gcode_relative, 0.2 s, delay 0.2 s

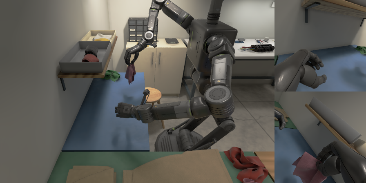R 472 -41 1059, 29 20 -94, 79 50 35, 0, tips 16 42 122, 21 56 125, 4 55 124, -12 52 122, -28 54 110. L 495 280 931, 6 -73 -68, -97 10 -20, 23, tips 15 -28 124, 21 -65 125, 4 -66 125, -13 -66 121, -28 -68 109. Base. Camera 430 1033 1538, -1 -84 -55, -100 1 0

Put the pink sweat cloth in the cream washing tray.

T1 G91 G1 X2.4 Y-7.8 Z12.1 A-1.0 B1.6 C-6.2 S0.3
